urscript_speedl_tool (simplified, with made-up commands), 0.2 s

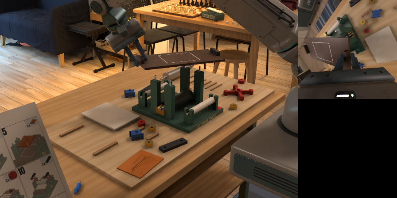R -34 401 1157, 45 88 15, -83 48 -29, 22. Base. Camera 615, -1 42 91, 100 2 0

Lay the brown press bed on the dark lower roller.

speedl(in_tool([-0.089, -0.042, 0.025, 0.02, 0.45, 0.78]), a=5)
rq_move(254)
set_base([0.000, 0.000, 0.00])
